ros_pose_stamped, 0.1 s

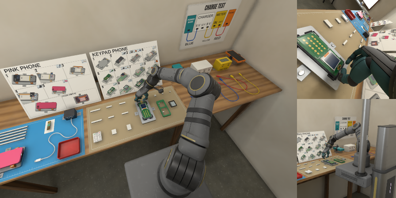R 507 6 32, 0 1 -100, -1 100 1, 7, tips 15 25 90, 15 54 92, 6 37 62. Base. Camera 11 133 692, 59 -21 -78, -33 -94 0
pose: {position: {x: 0.5071, y: 0.0060, z: 0.0319}, orientation: {x: -0.005, y: 1.000, z: 0.003, w: 0.001}}
gripper: {position: 0.0075}
thumb: {thumb_x: 0.0149, thumb_y: 0.0251, thumb_z: 0.0903}
index: {index_x: 0.0146, index_y: 0.0536, index_z: 0.0919}
middle: {middle_x: 0.0055, middle_y: 0.0368, middle_z: 0.0625}
base: {forward: 0.0000, left: 0.0000, turn_left: 0.000}

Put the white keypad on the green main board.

pose: {position: {x: 0.4936, y: 0.0342, z: 0.0375}, orientation: {x: -0.005, y: 1.000, z: 0.003, w: 0.002}}
gripper: {position: 0.0240}
thumb: {thumb_x: 0.0129, thumb_y: 0.0121, thumb_z: 0.0913}
index: {index_x: 0.0126, index_y: 0.0676, index_z: 0.0909}
middle: {middle_x: 0.0055, middle_y: 0.0369, middle_z: 0.0627}
